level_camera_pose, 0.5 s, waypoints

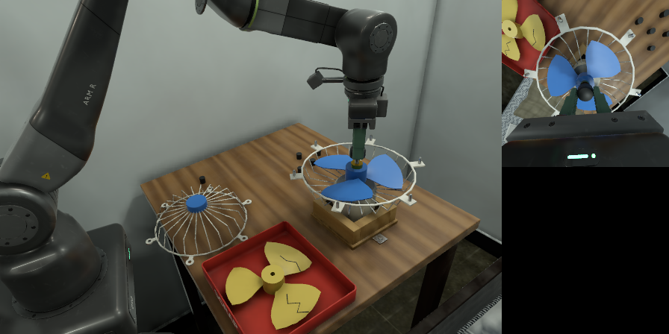R 179 375 600, 0 100 0, 23 0 97, 30. Camera 571, -6 55 83, 99 11 0
R545594400500600500523500597030

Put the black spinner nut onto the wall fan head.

R545597400500600500523500597020
